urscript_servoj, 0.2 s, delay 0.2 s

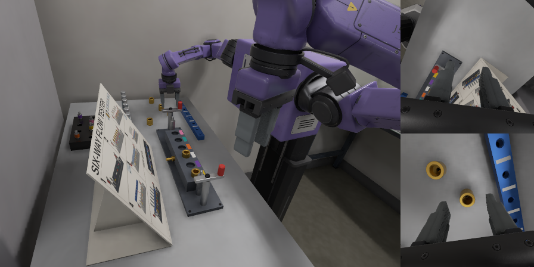R joints 115 107 55 138 -65 -116 -5, 299 -385 64, -8 -7 -99, -97 23 6, 58. L joints 157 70 51 112 -12 -134 17, 399 331 330, 0 0 -100, 95 31 0, 41. Torso joints 764. Base. Camera 631 573 534, -40 -75 -53, -90 42 10
servoj([2.0064, 1.8678, 0.9624, 2.4114, -1.1363, -2.0222, -0.0788]) # right
rq_move(98) # right
servoj([2.7336, 1.2226, 0.8961, 1.9599, -0.2136, -2.3388, 0.2909]) # left
rq_move(145) # left
set_torso([0.764])
set_base([0.000, 0.000, 0.0000])

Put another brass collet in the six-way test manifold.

servoj([2.0402, 1.9931, 0.9133, 2.4352, -1.2395, -1.9199, -0.3588]) # right
servoj([2.7329, 1.2223, 0.8964, 1.9597, -0.2148, -2.3380, 0.2901]) # left
set_base([0.000, 0.000, -0.0004])
